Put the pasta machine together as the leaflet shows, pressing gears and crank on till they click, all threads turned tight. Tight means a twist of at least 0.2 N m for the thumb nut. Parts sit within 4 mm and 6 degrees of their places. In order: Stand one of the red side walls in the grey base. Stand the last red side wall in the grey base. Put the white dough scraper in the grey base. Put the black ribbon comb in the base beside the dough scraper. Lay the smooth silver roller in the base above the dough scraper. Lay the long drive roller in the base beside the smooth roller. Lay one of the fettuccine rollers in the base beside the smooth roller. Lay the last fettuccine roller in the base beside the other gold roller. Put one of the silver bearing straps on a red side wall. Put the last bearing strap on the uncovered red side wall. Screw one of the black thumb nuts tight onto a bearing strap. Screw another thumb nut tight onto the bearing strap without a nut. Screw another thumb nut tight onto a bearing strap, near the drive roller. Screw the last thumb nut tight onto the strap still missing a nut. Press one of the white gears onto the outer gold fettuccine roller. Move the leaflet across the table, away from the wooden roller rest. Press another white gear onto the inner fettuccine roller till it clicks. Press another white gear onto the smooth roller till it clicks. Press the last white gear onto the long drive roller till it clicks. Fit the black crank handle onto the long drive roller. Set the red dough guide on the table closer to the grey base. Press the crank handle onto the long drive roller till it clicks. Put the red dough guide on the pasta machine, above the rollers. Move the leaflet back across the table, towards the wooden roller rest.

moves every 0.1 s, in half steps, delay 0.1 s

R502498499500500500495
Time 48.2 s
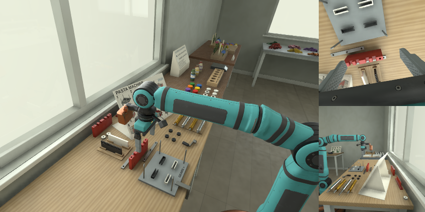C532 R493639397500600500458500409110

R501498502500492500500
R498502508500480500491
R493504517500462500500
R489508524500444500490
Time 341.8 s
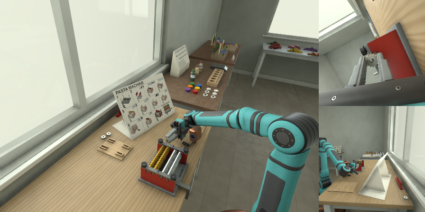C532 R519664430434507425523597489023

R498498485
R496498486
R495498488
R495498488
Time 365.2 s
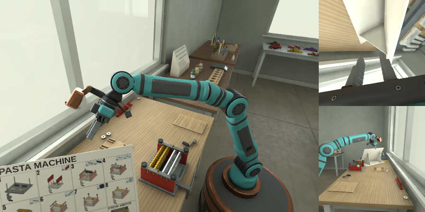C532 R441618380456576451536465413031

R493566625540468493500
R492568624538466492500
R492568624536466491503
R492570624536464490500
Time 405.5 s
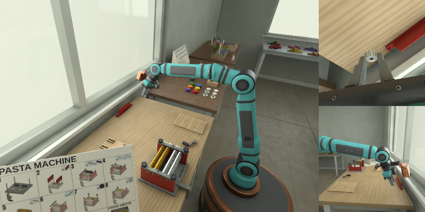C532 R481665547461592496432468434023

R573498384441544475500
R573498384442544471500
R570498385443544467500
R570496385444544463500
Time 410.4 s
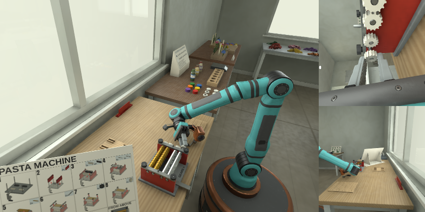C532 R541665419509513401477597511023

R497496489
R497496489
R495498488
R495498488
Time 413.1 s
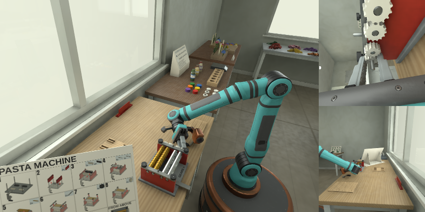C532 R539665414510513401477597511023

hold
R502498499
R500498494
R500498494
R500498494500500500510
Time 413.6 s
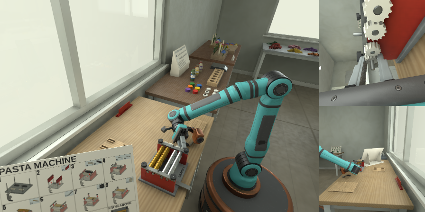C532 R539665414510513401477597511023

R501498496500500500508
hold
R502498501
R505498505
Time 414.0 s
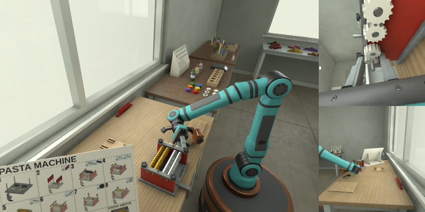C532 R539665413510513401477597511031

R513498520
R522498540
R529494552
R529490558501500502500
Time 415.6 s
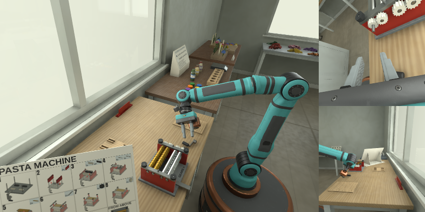C532 R548663436508561421413543524034

R502506513540452549500
R501504513541448547500
R502504515542446541500
R500504515541442537503
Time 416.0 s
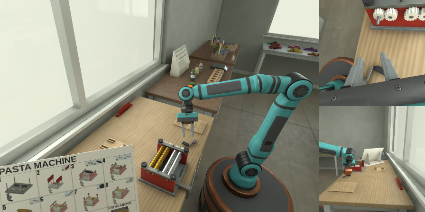C532 R548664438507580441401510502034

R500504515542440535500
R502504513541438530500
R502502515542438527500
R502502515542436520500
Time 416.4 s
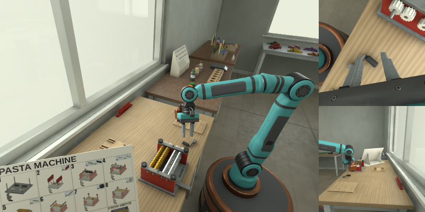C532 R547665441505594465406492466037

R500506515541436516500
R501516513538440511500
R503530511533450507500
R504544509526462505500
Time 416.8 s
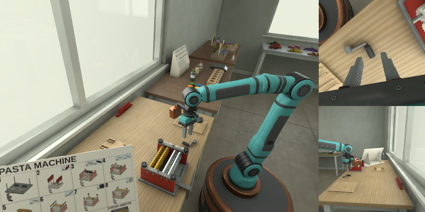C532 R547667444502600491428496431037

R502548507516478502500
R501542502
R501526502502498501500
hold
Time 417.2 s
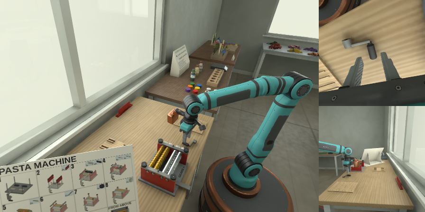C532 R547675445501600504441504419037

hold
hold
R502514501500500500497
R502528501500500500493
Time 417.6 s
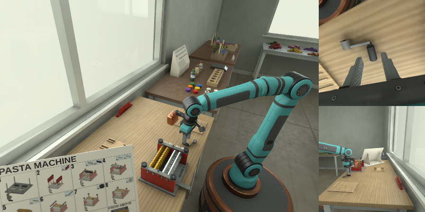C532 R547676445501600504441503419037

R501538502
R499534502
R501524502
hold
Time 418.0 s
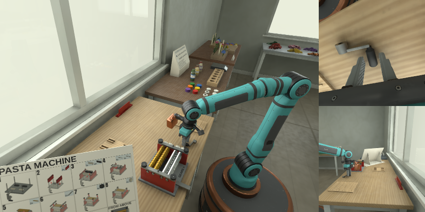C532 R547683445501600504441504419030

hold
R502496499500498500470
hold
hold
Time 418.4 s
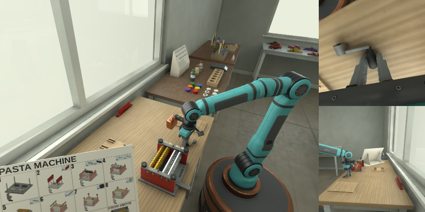C532 R547684445501600504442504419018

R502498501
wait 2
R502482501500502500500
R502464501500504500500
R501440502500512500500
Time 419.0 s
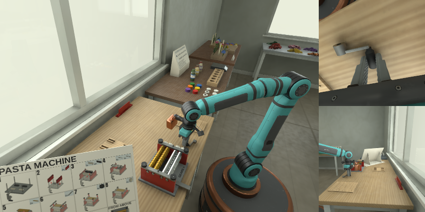C532 R547683445501600504442504419017

R499430504499524502500
R496432507499544502500
R493446510499560502500
R490466512498570501500
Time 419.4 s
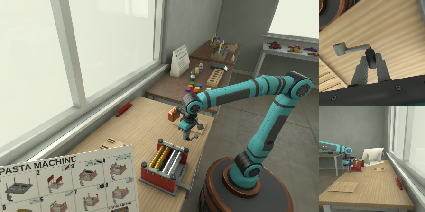C532 R546671446501600503428503431017

R490480512498576501500
R490488512497578503500
R490490514499578502500
R490492514499578502500
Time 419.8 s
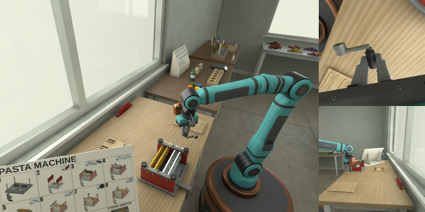C532 R544668448500600501404501471017

R487492509499578502500
R485492500499574502500
R480492488498570501500
R475492470498556499500
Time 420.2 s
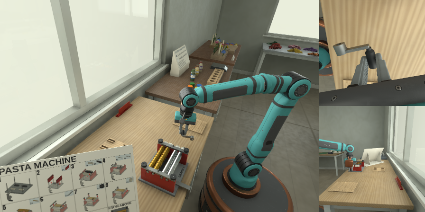C532 R542667449500600501401500517017

R469494454498544499500
R471496448500526500500
R477498456
R489496472
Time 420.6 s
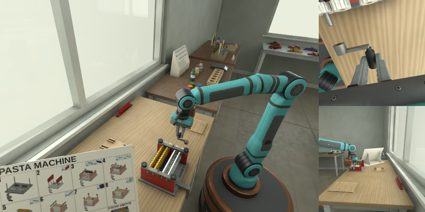C532 R536666442500600501409500542017

hold
hold
R502498501
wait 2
R501498496
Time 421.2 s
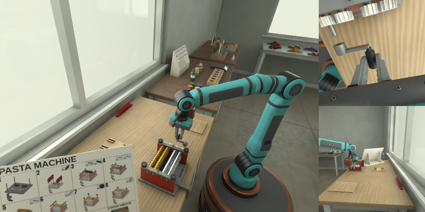C532 R535666439500600500409500542017

R500498494
R498498491
R496498491
R497498489
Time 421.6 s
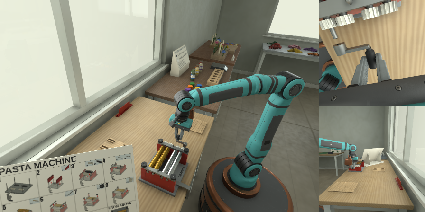C532 R535667438500600500409500542017

R497496489
R497496489
R496496491
R496498491
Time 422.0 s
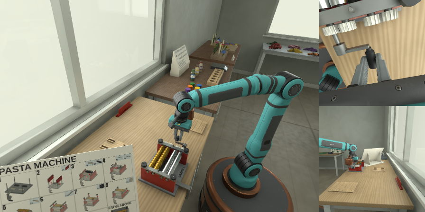C532 R534666436500600500409500542017

R498498491
R499498489499502502500
R499498489
R497498489
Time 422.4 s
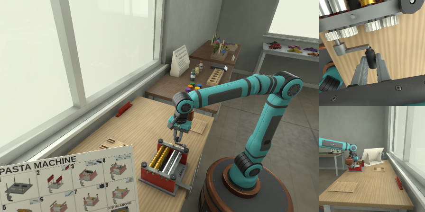C532 R533667434500600500409500542017

R496498491
R496498491
R496498491
hold
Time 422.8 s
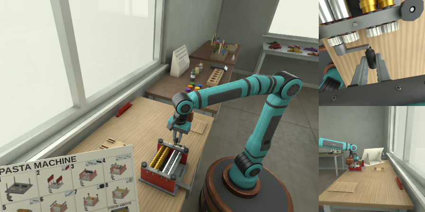C532 R532667432500600500409500542017

hold
R503498503
hold
hold
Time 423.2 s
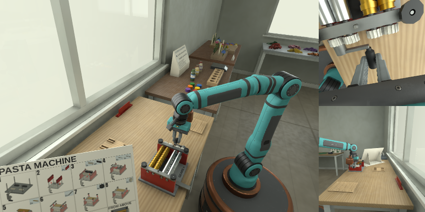C532 R532667432500600500409500542017

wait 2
R502498501
R502498501500500500507
R502500501
R502504501
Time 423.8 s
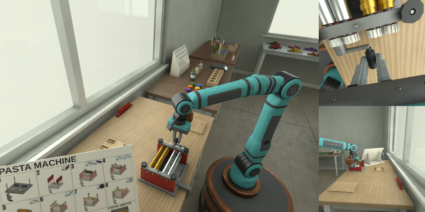C532 R532667432500600500409500542017

R504514499
R509524498
R514536496
R521540493
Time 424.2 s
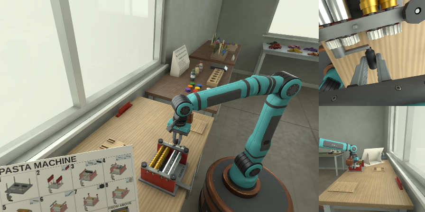C532 R532670431500600500410500543018

R528540489
R538534484
R545526480
R545516480
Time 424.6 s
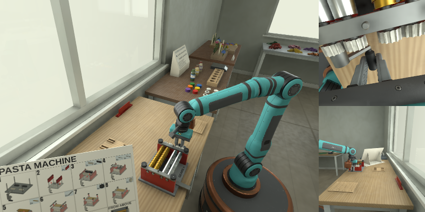C532 R537677430500600500409500543018

R543506481
R533500487
R521498491
R511498497
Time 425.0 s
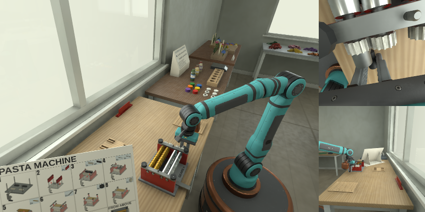C532 R543679426500600500409500542018

hold
hold
hold
R502496501499500502490
hold
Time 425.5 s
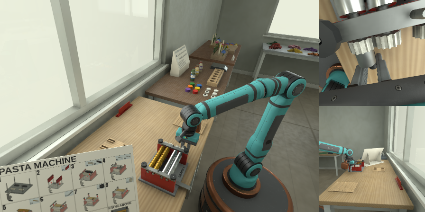C532 R544679426500600500409500543018

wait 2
R503496503
R505496505
R508496509
R507496510
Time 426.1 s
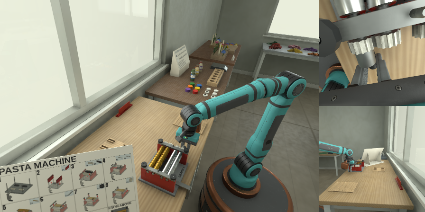C532 R544679426500600500410500543017

R507498510
hold
hold
R502496501
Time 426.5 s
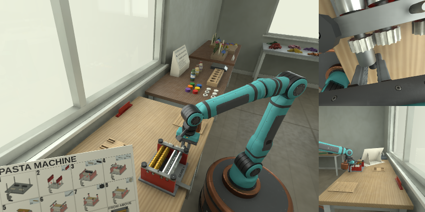C532 R544679427499600500410499543017

R496498491
hold
R499498496500500500511
hold
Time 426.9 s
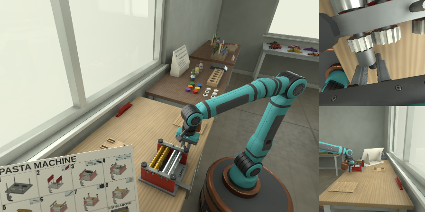C532 R544679427500600500409499542017

hold
hold
R504494501
R505480504
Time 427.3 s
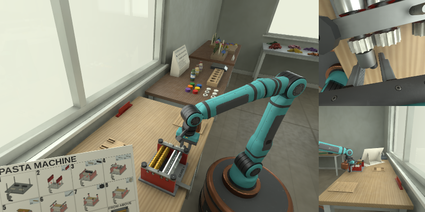C532 R544679427500600500409500543028

R504464507
R498452514
R487452523
R463456543
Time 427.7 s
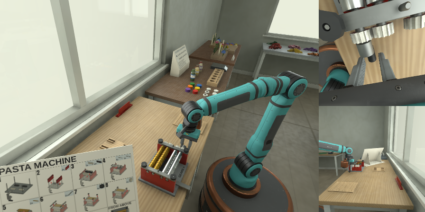C532 R544673428499600500410499543028

R440462566501498502497
R420472583
R415480592
R413490594503500503500
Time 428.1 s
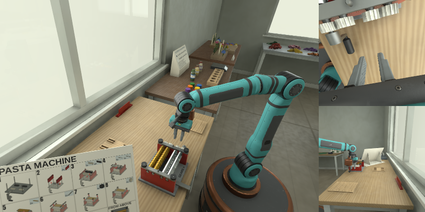C532 R533667439499600500409499542025

R412492596503500505500
R412496596
R412498598503500505496
R412498598
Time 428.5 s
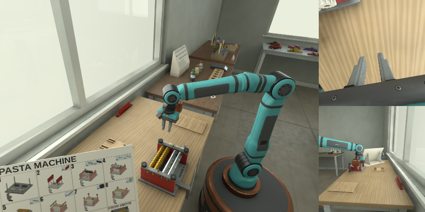C532 R517666456497600501409497542025

R410498595503500505500
R410498595
R410498595503502505500
R410498595
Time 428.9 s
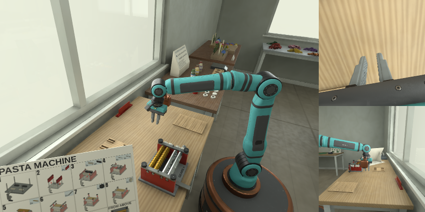C532 R500666472495600502409495541021

R412496596503500505496
R412498596
R413498594503500505500
R411498593
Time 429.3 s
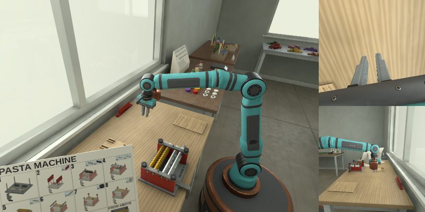C532 R484666489494600503409493541017

R413498594503500505497
R412498596
R412498596501500504500
R411496593501500504500
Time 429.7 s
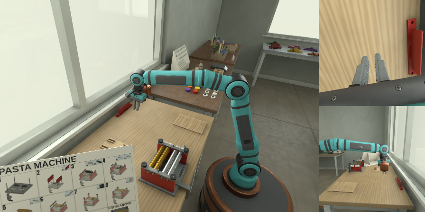C532 R468666505492600504409491541014

R413498592503500505500
R422496584
R434498573503500503497
R455504549501500502497
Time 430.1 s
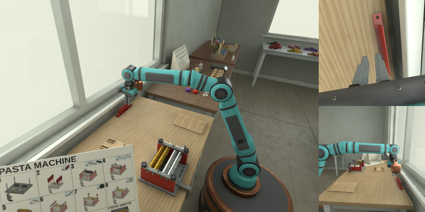C532 R452666521490599504410489541014

R475512528
R490510512
hold
hold
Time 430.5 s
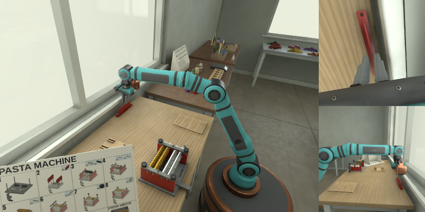C532 R447668526489599505410488541011

hold
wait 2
R502508501
R502520501
R499536502
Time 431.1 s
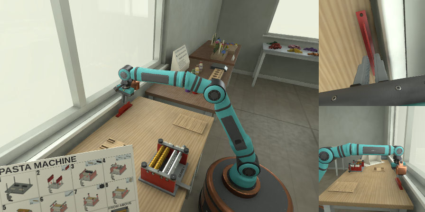C532 R447669526489599505410488541011

R499540502
R499538502
R500530500
R500516500
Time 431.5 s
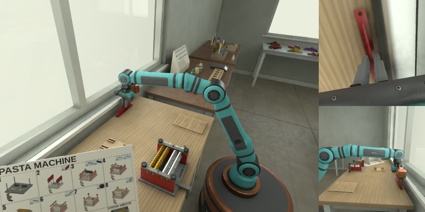C532 R447676526489599505410488541011

hold
hold
R504496501500502500489
hold
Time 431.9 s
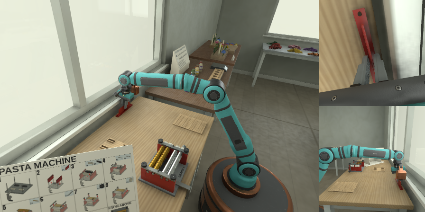C532 R446678526489599505410488541011

hold
R502498501
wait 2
R502482499
R507464491
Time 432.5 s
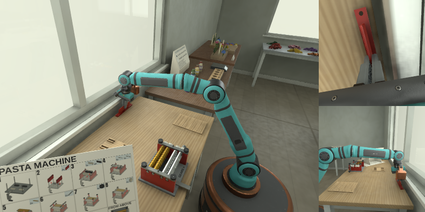C532 R447678526489599505410488542003

R520446466
R534440439
R551444410498500499500
R560454392499500498500
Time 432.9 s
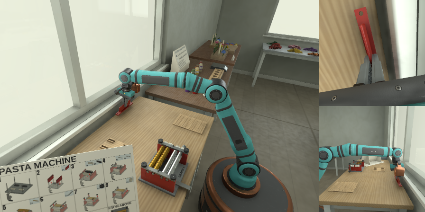C532 R449671522489599505410488542003

R563464383497498495500
R565468381
R565470381497500497500
R565470381497500497500
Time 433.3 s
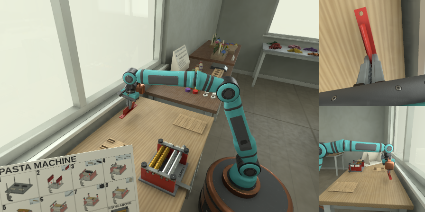C532 R460665502491599504410490542003

R565470381
R565470381
R565470381499500498500
R565468381497500497500
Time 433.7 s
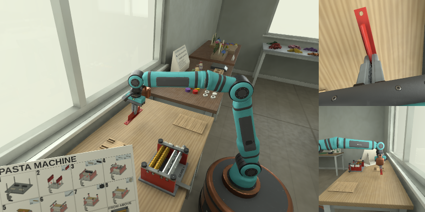C532 R471660481492600504410491542003

R565470381497500495500
R565470381
R565470381499500498500
R565470381497500497500
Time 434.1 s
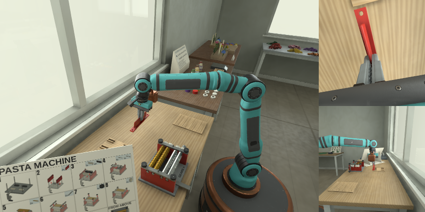C532 R482655460494600503410494542003

R565470381
R565470381497500495500
R565470381
R565470381497500495500
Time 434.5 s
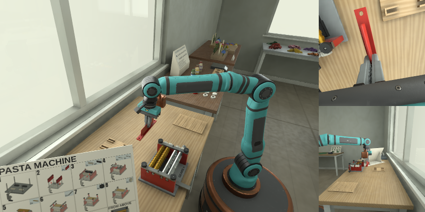C532 R494651439496600502409495542003

R563470381
R563468381497500497500
R565472381
R562478385497500497500
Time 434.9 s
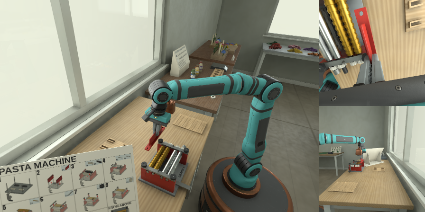C532 R505646418498600501410497542003

R556494399
R544508419
R526524451
R513530477
